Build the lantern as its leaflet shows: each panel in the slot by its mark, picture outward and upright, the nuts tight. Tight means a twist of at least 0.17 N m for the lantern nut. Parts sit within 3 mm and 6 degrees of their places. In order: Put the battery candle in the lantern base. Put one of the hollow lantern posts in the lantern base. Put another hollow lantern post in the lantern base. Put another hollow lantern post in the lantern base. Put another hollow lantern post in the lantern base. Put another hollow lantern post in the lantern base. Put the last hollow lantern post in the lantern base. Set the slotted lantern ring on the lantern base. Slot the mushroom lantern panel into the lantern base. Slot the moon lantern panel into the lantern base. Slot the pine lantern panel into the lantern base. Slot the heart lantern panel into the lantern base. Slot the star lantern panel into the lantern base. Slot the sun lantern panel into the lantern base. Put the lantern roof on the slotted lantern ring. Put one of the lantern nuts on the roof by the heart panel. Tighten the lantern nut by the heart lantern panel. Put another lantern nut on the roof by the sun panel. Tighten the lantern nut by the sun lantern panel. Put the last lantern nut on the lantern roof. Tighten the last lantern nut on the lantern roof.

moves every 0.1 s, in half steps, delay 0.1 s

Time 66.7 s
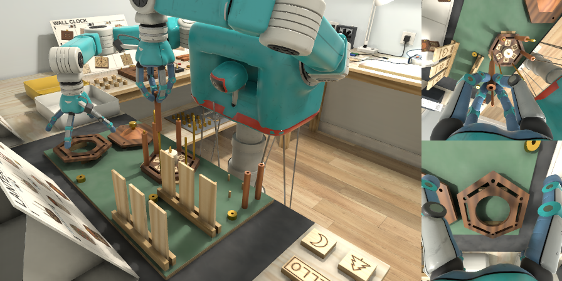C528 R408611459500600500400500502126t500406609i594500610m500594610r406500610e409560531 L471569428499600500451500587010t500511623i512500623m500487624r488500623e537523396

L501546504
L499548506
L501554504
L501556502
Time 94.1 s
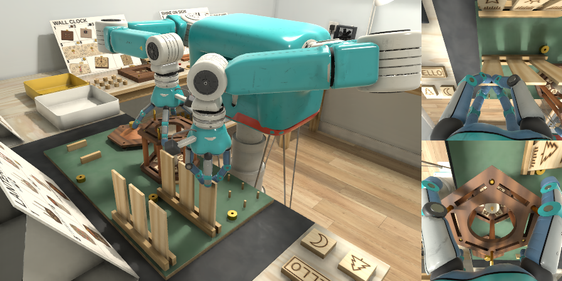C528 R475599443501600499400501501126t500407609i593500610m500592610r407500610e429550499 L502597385500600500400500501005t500509622i509500622m500490622r490500622e574534379

R500494500 Lt500487492i481500488m500519487r518500488
R500472500i502500499 Lt500488493i483500489m500518489r517500490
R498448504 Lt500489493i484500490m500517489r516500490
R485436520 Lt500489494i485500491m500516490r515500491
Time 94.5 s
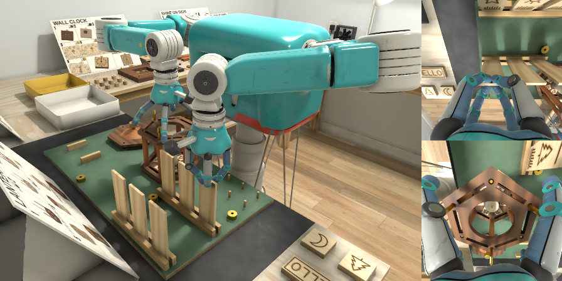C528 R475593443501600499400501501126t500407608i594500609m500592611r406500609e429547499 L502597385500600500400500501006t500509623i510500622m500490622r490500622e574534379

R469438542 L501494502t500490494m500515491r514500492
R443454568 L500478503i486500491
R428476588 L501456502500504500500i486500492
R424486596e438494598 L501428502500524500500r513500492
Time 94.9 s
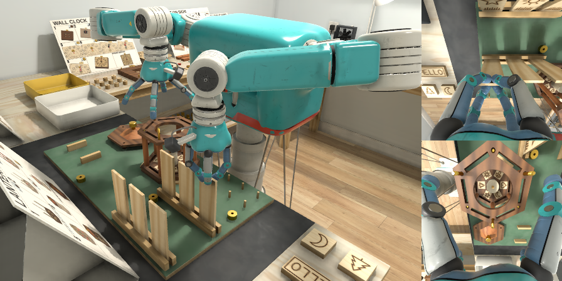C528 R464584456501600499400501501126t500406608i594500609m500592611r406500609e419543512 L502593385500600500400500503006t500509623i510500622m500490622r490500622e574532380

R422490597 L501408502500548500500
R424488596 L501390502500570500500e499462513
R422488597503500500500 L501382504500582500500e495460513
R422488597 L493388517500590500500e483464514
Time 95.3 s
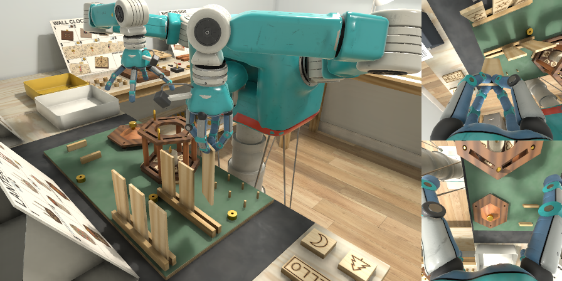C528 R447582477501600499400501501126t500406608i594500609m500592611r406500609e408542537 L501570385500600500412500548006t500509623i510500622m500490622r489500622e574525382

R426490592503498500500 L484404536499594498500
R437490577 L469432566499596498500
R453490558501500502500 L456464590499594498500
R476494532 L451486604499590498500
